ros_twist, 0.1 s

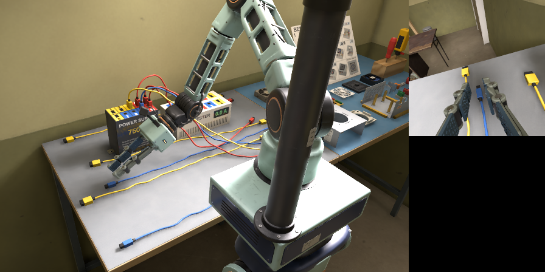R 423 256 58, 1 86 -51, 100 -1 0, 27. Base. Camera -370 523 717, 67 -49 -55, -56 -82 4

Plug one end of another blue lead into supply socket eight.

twist: {linear: {x: 0.000, y: 0.008, z: -0.034}, angular: {x: 0.00, y: 0.00, z: 0.00}}
gripper: {position: 0.027}
cmd_vel: {linear: {x: 0.000, y: 0.000}, angular: {z: 0.00}}
